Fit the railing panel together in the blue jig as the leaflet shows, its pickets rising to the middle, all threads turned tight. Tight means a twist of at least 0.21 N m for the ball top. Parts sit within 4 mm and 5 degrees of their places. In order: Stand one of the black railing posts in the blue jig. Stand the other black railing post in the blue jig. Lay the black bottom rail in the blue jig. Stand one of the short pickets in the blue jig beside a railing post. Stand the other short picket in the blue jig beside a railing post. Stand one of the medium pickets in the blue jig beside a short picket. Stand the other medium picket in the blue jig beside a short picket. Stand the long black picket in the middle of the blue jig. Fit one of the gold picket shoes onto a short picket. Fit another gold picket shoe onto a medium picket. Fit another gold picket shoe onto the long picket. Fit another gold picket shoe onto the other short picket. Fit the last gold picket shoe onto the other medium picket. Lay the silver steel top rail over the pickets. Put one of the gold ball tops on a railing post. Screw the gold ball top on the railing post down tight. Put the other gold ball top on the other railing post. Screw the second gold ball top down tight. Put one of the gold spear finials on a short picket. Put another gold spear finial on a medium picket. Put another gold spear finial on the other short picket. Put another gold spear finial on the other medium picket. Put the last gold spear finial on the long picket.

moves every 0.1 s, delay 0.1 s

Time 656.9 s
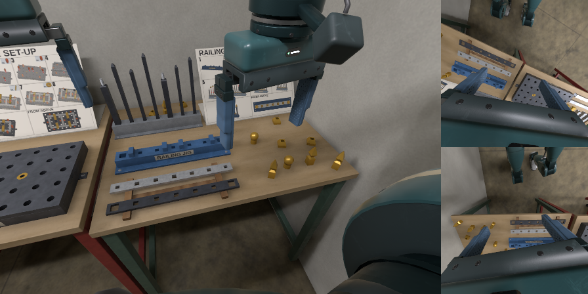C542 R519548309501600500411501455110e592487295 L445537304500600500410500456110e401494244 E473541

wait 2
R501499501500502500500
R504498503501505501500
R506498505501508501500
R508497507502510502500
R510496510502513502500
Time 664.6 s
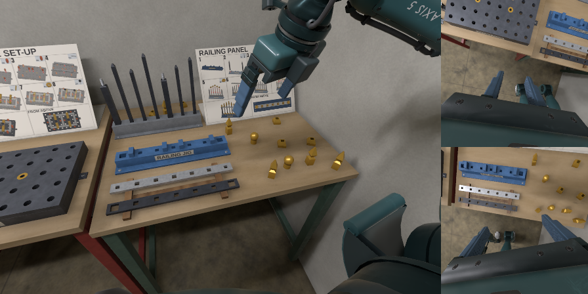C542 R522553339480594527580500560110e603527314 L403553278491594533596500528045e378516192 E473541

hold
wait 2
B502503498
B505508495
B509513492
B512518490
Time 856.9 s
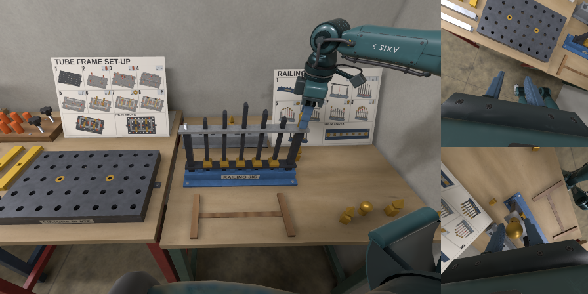C542 R560587368502600500478500402041e606527309 L409563288494594534598500518043e373521206 E479542

R500500500500447500500
R500501500499448500500
R500500500499447500500
R500500500500447500500e500500500
R500500500500447500500
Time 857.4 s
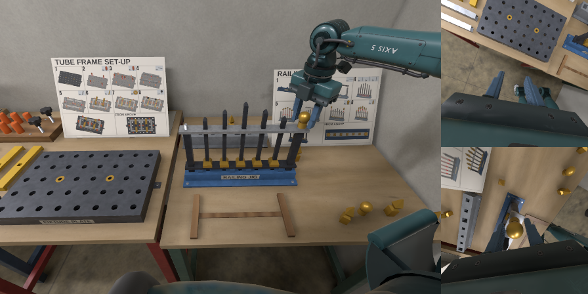C542 R560587368502600499569498428041e606528309 L409564288494594534598500518043e373521206 E479542

R500500500500448500500
R500500500500447500500
R501500500500447500500e500500500
R500500500499448500500
R500500500499448500500
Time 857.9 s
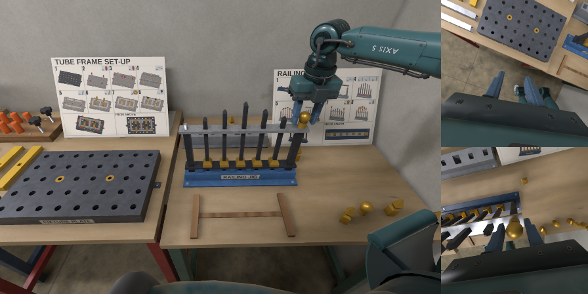C542 R560587368502600500599498517041e607529309 L409563288494594534598500518043e373521206 E479542

R500500500500447500500
R500500500500447500500e501500499
R500500500499447500500
R500500500499447500500
R500500500499447500500
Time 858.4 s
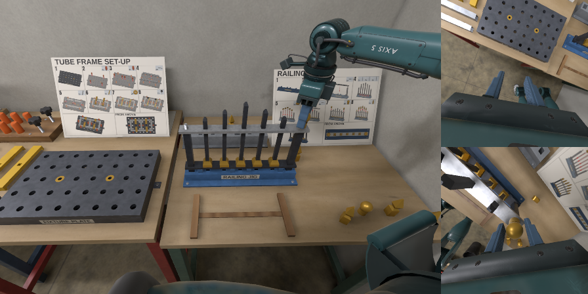C542 R560587368503600500541499591041e607529310 L409563288494594534598500518043e373521206 E479542

R500500500500447501500e500499500
R500500500500447500500
R500500500500447500500
R500500500499447500500
R500500500499448500500
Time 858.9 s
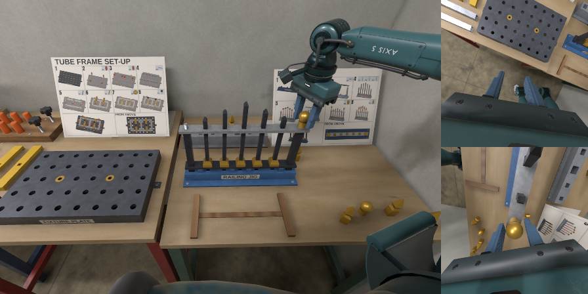C542 R560587368502600500447501585041e607530309 L409563288494594534598500518043e373521206 E479542

R500500500499448500500e500500500
R500500500500447500500
R500500500500447500500
R500500500499447500500
R500500500499447500500e499497500
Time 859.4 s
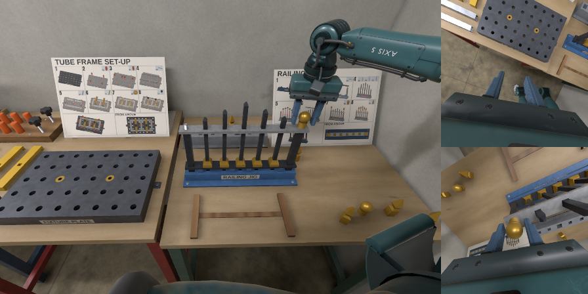C542 R560587368502600500400502504041e607531309 L409563288494594534598500518043e373521206 E479542

R500500500499450500500
R500499500500469500500
R500500500500489500500
hold
R500500500500500500486
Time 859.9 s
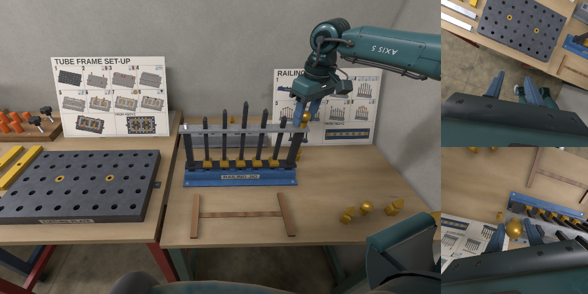C542 R560587368502600500414502449041e607530310 L409563288494594534598500518043e373521206 E479542

hold
hold
hold
R500501500500504500500
R500501500500522500494
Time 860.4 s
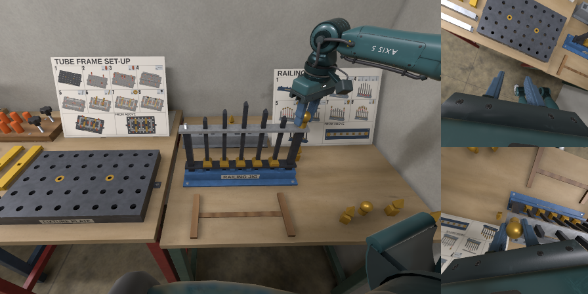C542 R560587368502600500414502449031e607530310 L409563288494594534598500518043e373521206 E479542

R500501500500541500500
R500500500501551500500
R500500500501553500500
R500500500501553500500e500498500
R500500500500553500500
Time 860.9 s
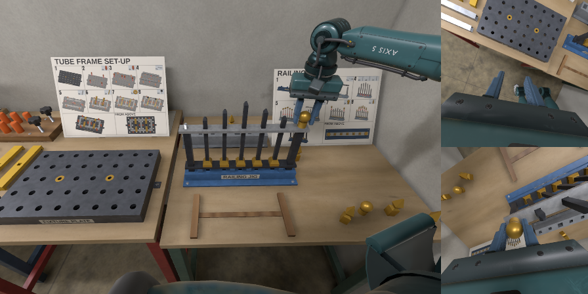C542 R560587368502600500403502526031e607531309 L409563288494594534598500518043e373521206 E479542

R500500500500553500500
R500500500500553500500
R500500500500553499500e499496500
R500500500501553499500
R500500500501553500500
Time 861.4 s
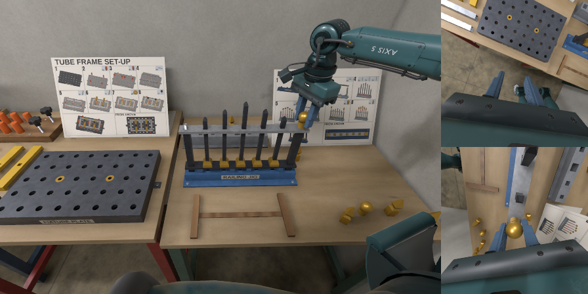C542 R560587368502600500468501595031e607530310 L409563288494594534598500518043e373521206 E479542

R500500500501553500500
R500500500501552500500
R500500500501553500500e499496500
R500500501501553500500
R500500501501553499500
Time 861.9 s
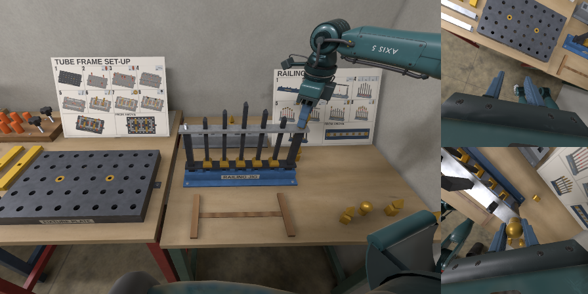C542 R560587368502600499561499580031e607529309 L409563288494594534598500518043e373521206 E479542

R500500500501553499500
R500500500501553499500
R500500500501553499500e500496499
R500500500501553499500
R500500500501552499500
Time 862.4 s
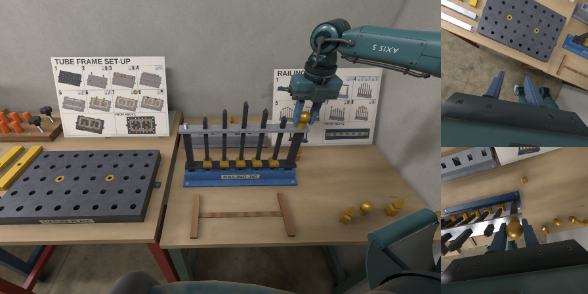C542 R560587368502600500600498494031e607528309 L409563288494594534598500518043e373521206 E479542

R501500500500552499500
R501500500500553499500
R500500500500553499500
R500499500500553499500e498496501
R500499500500553500500
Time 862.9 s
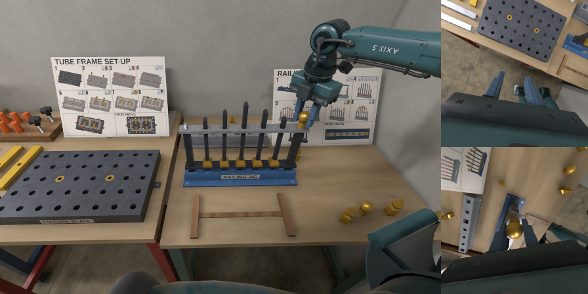C542 R560587368502600500551499414031e607528309 L409563288494594534598500518043e373521206 E479542

R500499500500553500500
R500499500500553500500
R500499500500553500500e499496500
R500499500500549500500
R500499500500531500500
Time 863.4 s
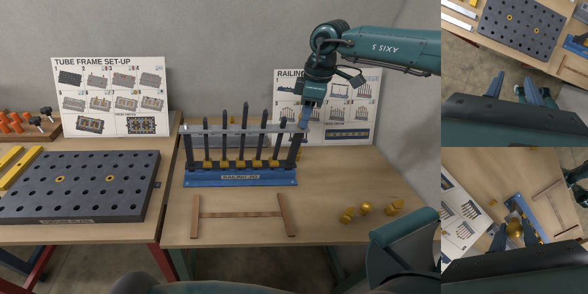C542 R560587368502600500458501409031e606527309 L409563288494594534598500518043e373521206 E479542

hold
R500499500500502500500
hold
hold
R500500500500500500510
